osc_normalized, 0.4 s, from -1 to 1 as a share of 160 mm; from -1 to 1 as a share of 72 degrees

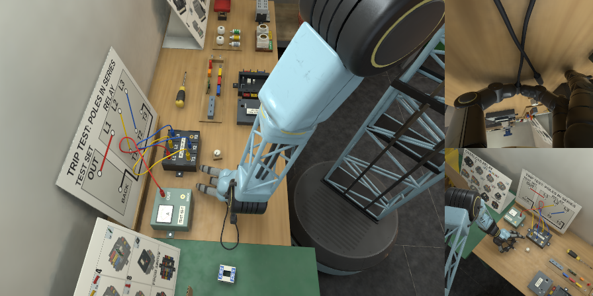R 533 -349 16, -30 -45 -84, 64 -75 18, 5, tips 0 -17 158, 30 98 175, 0 12 160, -30 97 176. Camera 845 -87 872, -38 -37 -85, -70 71 1

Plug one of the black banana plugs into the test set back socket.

[-0.023, 0.009, 0.469, 0.001, -0.015, -0.020, 1.00, 0.000, -0.021, 0.023, 0.000, -0.024, 0.011, 0.000, 0.041, 0.042, 0.000, -0.014, 0.004]
